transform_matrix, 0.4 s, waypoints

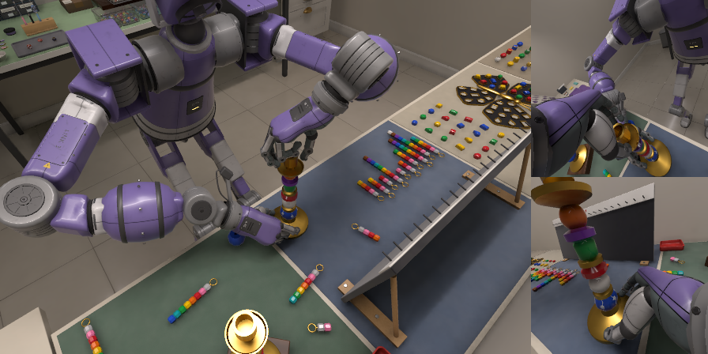R 464 -22 23, -12 70 -71, 98 18 1, 42, tips 16 7 125, 16 85 125, 6 43 74, -10 40 66. L 459 -3 225, 0 0 -100, 49 87 0, 41, tips 15 -19 124, 24 -75 125, 6 -75 125, -10 -40 66. Base. Camera 797 -315 666, -54 40 -74, 62 78 -3
right matrix: -0.133 0.984 -0.119 0.464 0.694 0.178 0.698 -0.022 0.708 0.010 -0.707 0.023; gripper: 0.042; thumb: 0.016 0.007 0.125; index: 0.016 0.085 0.125; middle: 0.006 0.043 0.074; ring: -0.010 0.040 0.066
left matrix: -0.871 0.490 0.000 0.459 0.490 0.871 -0.002 -0.003 -0.001 -0.002 -1.000 0.225; gripper: 0.041; thumb: 0.015 -0.019 0.124; index: 0.024 -0.075 0.125; middle: 0.006 -0.075 0.125; ring: -0.010 -0.040 0.066
base: 0.000 0.000 0.000

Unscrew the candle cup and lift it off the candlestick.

right matrix: -0.126 0.984 -0.124 0.464 0.698 0.177 0.694 -0.022 0.705 0.000 -0.709 0.021; thumb: 0.014 0.008 0.124; index: 0.014 0.086 0.125; middle: 0.006 0.043 0.075
left matrix: -0.886 0.463 -0.001 0.461 0.463 0.886 -0.002 -0.002 -0.001 -0.002 -1.000 0.226; gripper: 0.029; thumb: 0.015 -0.025 0.124; index: 0.024 -0.068 0.125; middle: 0.006 -0.068 0.125
